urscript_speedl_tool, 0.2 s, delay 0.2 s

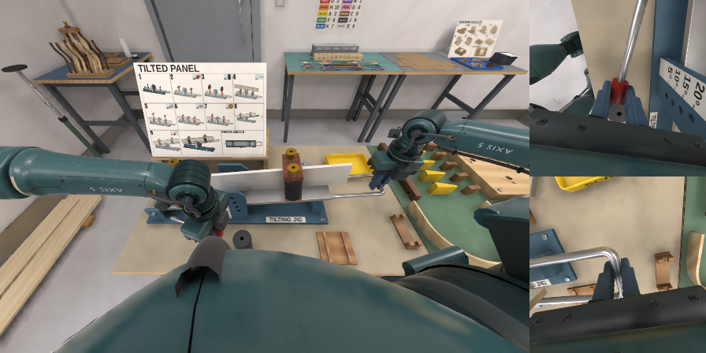R 344 427 338, -1 100 2, 100 1 1, 12. L -126 439 191, 0 100 1, 32 -1 95, 21. Base. Head -15 49. Camera 547, 0 75 66, 100 0 0

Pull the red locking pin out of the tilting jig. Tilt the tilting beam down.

speedl(in_tool([-0.002, 0.011, 0.130, 0.00, 0.00, 0.00]), a=5) # right
rq_move(255) # right
speedl(in_tool([0.009, 0.000, 0.169, 0.00, -0.12, -0.27]), a=5) # left
rq_move(233) # left
set_base([0.000, 0.000, 0.00])
set_head([0.00, 0.00])
